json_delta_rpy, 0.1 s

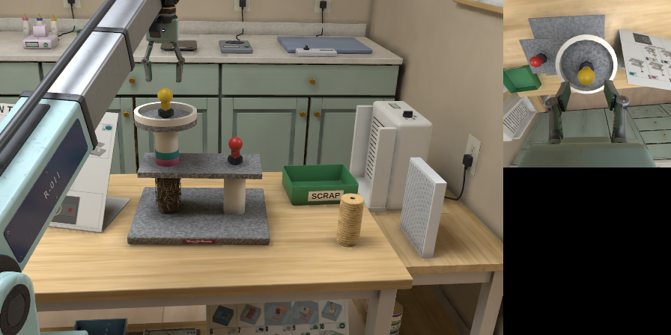R 801 -206 1098, 0 0 -100, 6 100 0, 58. Base. Camera -460 -279 1405, 91 -10 -39, -10 -99 3

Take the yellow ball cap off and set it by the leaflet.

{"arm": {"position": {"x": 0.0, "y": -0.4, "z": -4.5}}}
